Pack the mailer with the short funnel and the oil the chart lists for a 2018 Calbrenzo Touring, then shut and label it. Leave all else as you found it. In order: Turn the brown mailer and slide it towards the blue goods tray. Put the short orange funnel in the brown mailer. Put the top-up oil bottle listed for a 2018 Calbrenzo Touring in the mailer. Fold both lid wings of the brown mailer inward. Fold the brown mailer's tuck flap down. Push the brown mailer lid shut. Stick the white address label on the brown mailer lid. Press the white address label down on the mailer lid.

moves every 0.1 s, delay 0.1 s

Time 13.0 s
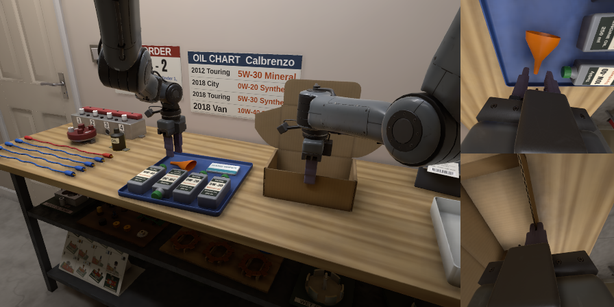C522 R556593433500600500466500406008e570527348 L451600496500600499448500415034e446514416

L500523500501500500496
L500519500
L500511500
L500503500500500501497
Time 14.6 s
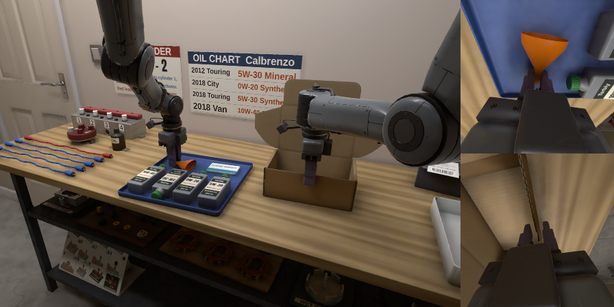C522 R556592433501600500468500405024e570527348 L451609496500600500448500415015e446512420

R508468499501486496500 L510461496500499499496e505514480
R515472498501483495500 L520459491500498498508
R523483497501482495500 L532469484500497497500
R529492497501482495500 L542481478500497497500
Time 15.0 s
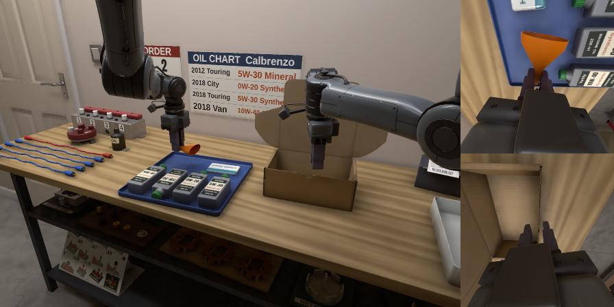C522 R561579432507600503490504401032e583527348 L457592494502600501449502414015e448517412

R531496496501482494500 L547488475500497497500
R531496496502482494500 L548490476501496496500
R529496497502482495500 L549490477501496496500
R529497496501482495500 L549490476500496496500
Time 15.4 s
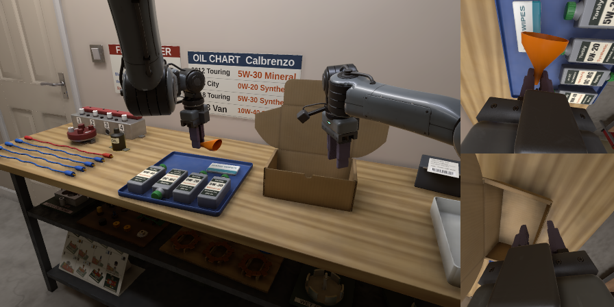C522 R573578431513599508515506401040e593527343 L475587484506600503454505412015e462524400

R529497497501482494500 L548490477500496496500
R529496497502482494500 L548491478501497496500
R527496497502483495500 L549492479501497497500
R527497497501483495500 L549494480501497498500
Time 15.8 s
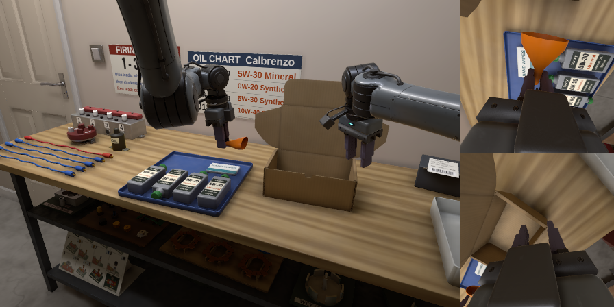C522 R587576429519597515545505411040e599526336 L499582473512599505460509409015e474526390

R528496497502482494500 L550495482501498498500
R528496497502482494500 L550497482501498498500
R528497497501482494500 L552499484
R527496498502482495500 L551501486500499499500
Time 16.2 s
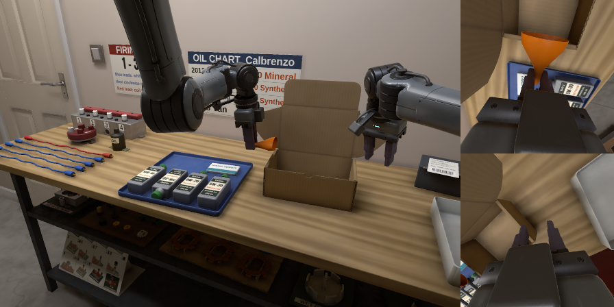C522 R599574427522595523568502427040e602526327 L521580464514599506464511408015e476527384

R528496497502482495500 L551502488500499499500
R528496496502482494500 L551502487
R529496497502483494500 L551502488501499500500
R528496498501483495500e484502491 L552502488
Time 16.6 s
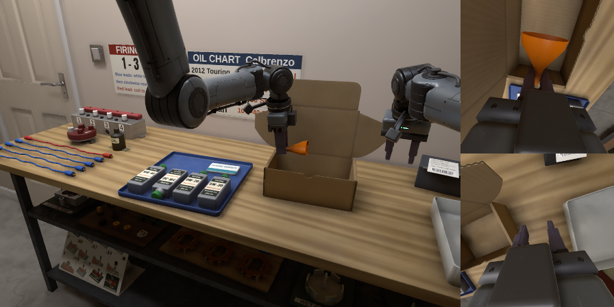C522 R612572426522592532586497449040e597526319 L544581458514599507465512407013e477526389

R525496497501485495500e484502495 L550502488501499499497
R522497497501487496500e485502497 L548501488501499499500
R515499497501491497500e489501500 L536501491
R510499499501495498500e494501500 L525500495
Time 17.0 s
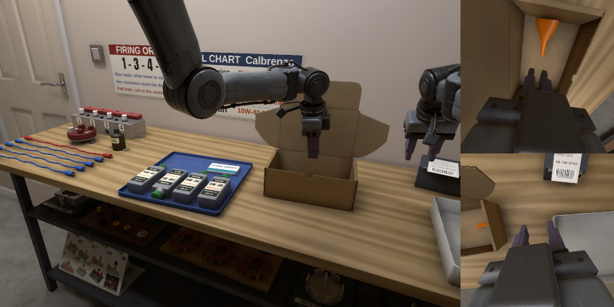C522 R622571424521590538594492468040e590527316 L565582452514599509466513407011e484523396

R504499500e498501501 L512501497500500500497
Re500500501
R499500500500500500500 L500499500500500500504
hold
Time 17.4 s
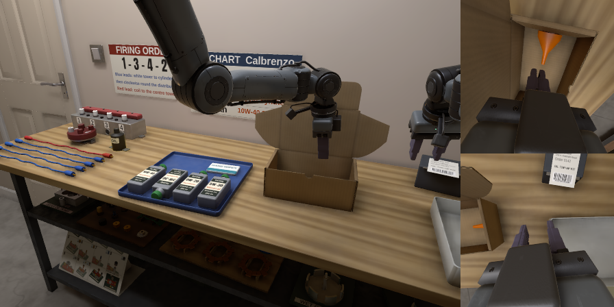C522 R624571424521590539595491471040e588528316 L570582451514599509466513407004e488521398

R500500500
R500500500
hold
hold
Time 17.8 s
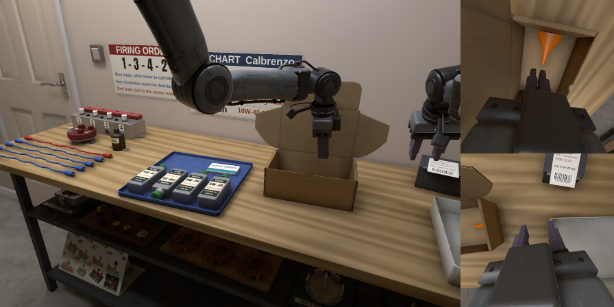C522 R624571424521590539595491471040e588528316 L570582451514599509466513407007e488521398

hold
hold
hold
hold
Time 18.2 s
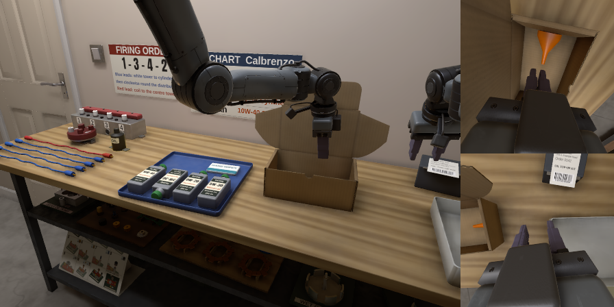C522 R624571424521590539595491471040e588528316 L570582451514599509466513407007e488521398

hold
L501509498500500500525
L502520497500500501500
L503528495
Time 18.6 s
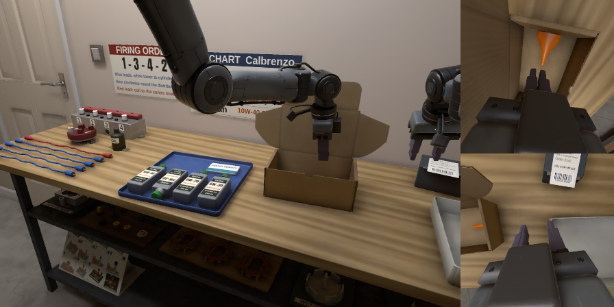C522 R624571424521590539595491471040e588528316 L570585451514599508466513407007e488521398

L504531495501499501500
L502527495
L501519497
L501510498
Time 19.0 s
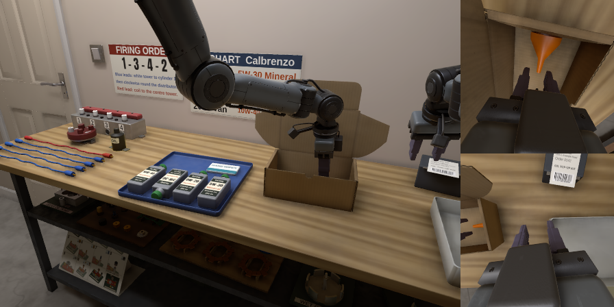C522 R624571424521590539595491471040e588528316 L571597449512599509467513407032e489519401

hold
hold
L500500500500500501500
hold
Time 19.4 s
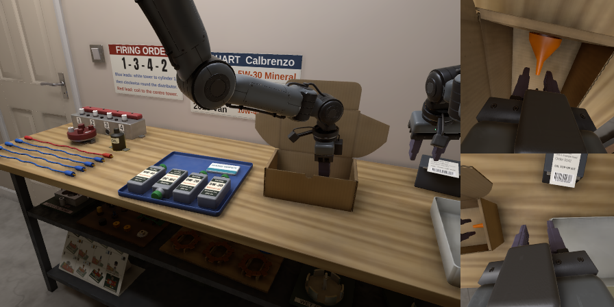C522 R624571424521590539595491471040e588528316 L571599448512599510467513407032e490519402

hold
L500511500
L500522500499499501497
L501525500
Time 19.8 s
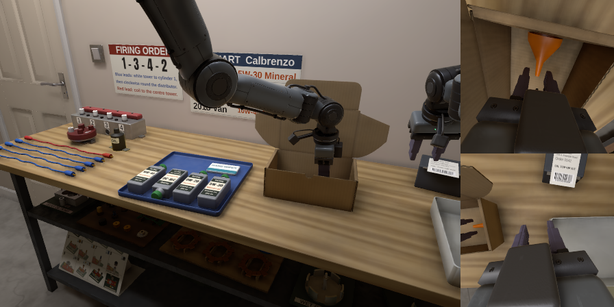C522 R624571424521590539595491471040e588528316 L571602448511599509467512406032e491518402

L501521500500499501500
L500513500500499501500
L500504499500500500497
L499500500500500500500
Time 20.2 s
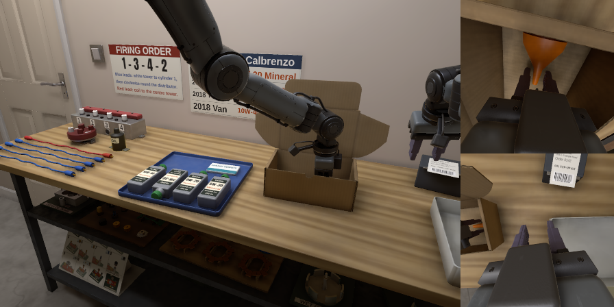C522 R624571424521590539595491471040e588528316 L572610448510599509468511406026e496515404

L499500500500500500497
hold
L500500500500500500497
hold
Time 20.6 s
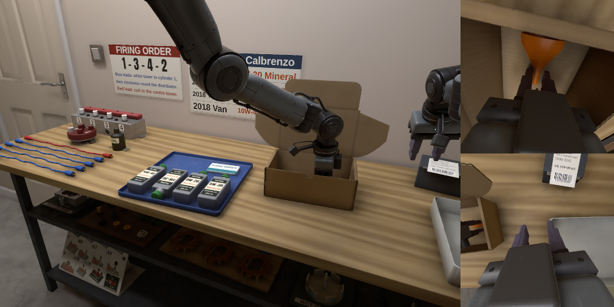C522 R624571424521590539595491471040e588528316 L572609448510599509468511406020e496515404

L500500500500500500497
hold
L500500500500500500497
hold
